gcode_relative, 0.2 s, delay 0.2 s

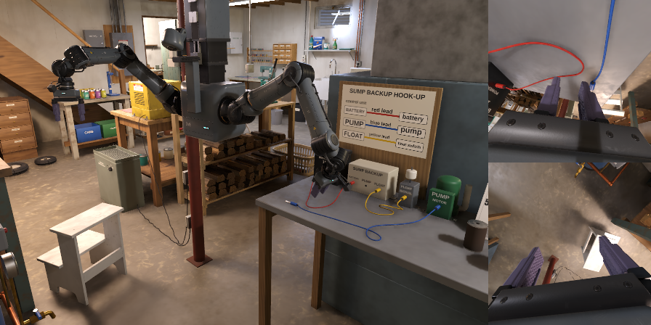R 581 -264 358, 5 5 -100, 69 -72 0, 94. L 2 633 78, -25 -49 -83, 96 -24 -15, 33. Base. Camera 1192 1329 653, -70 -65 -31, -68 73 -1

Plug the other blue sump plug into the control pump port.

T2 G91 G1 X13.3 Y-23.1 Z-1.9 A-2.5 B-2.7 C4.8 S32.5
